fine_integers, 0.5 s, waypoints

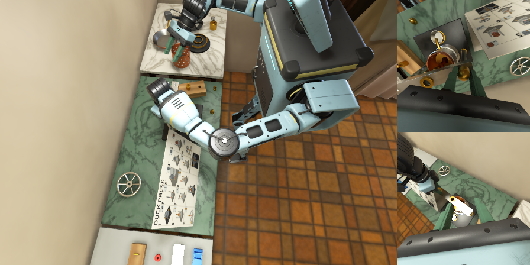R 498 -88 1202, 54 40 -74, 59 -81 -1, 50. L 542 117 1035, 0 0 -100, 67 74 0, 28. Base. Camera 427 522 1801, -3 -37 -93, -100 8 0
49840,-8788,120241,-25986,-8415,-9958,4991,54223,11735,103541,-11288,-29300,-40,2752,0,0,0

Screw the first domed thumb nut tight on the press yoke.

49853,-8784,120247,-25987,-8415,-9958,4991,54209,11739,103498,-10561,-29555,-41,3952,2,11,1
